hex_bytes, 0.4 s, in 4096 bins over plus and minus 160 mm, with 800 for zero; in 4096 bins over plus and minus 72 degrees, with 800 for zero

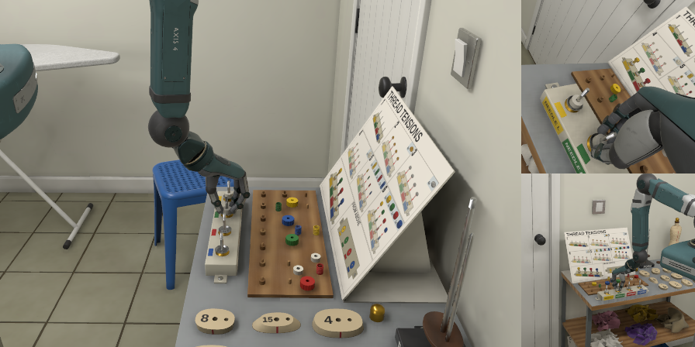R -72 564 923, 0 100 0, 93 0 38, 13, tips 15 31 125, 21 61 126, 4 57 125. Camera 615, 0 46 89, 100 0 0

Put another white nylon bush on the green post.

800800800800800800B5F7FE7B380380185E803800886801
